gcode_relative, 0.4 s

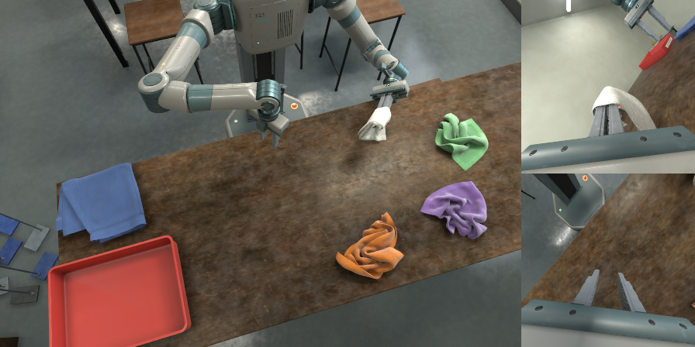R 570 -150 192, 0 0 -100, 82 58 0, 42. L 599 258 188, 76 -64 10, -45 -63 -63, 4. Base. Camera 1141 -300 1238, -40 7 -91, 27 96 -4

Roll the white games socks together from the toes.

T1 G91 G1 X0.0 Y-0.3 Z0.0
T2 G91 G1 X-0.6 Y-5.6 Z4.4 A-1.4 B1.4 C-1.0 S0.0
